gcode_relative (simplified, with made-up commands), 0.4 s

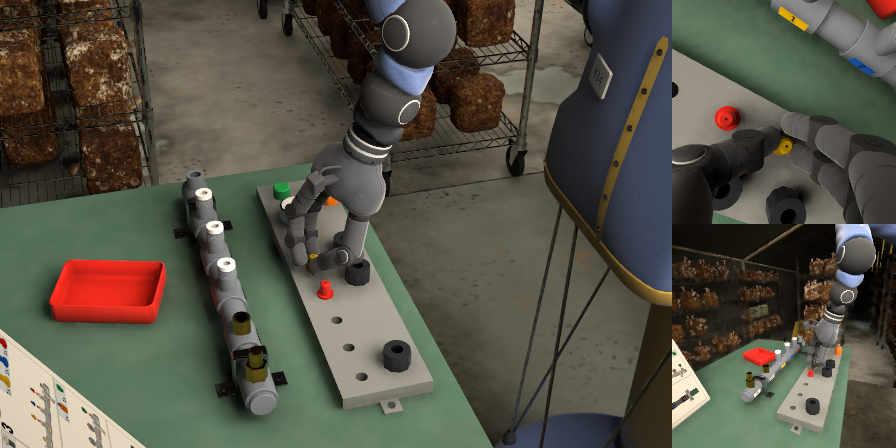R 583 4 30, 36 -7 -93, 42 -88 23, 3, tips 0 -14 176, 15 7 176, -15 15 178. Camera 832 1075 862, -21 -79 -58, -97 25 1

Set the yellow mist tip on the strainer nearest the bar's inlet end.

G91 G1 X4.9 Y0.9 Z32.7 A-0.5 B0.5 C3.7 S0.0
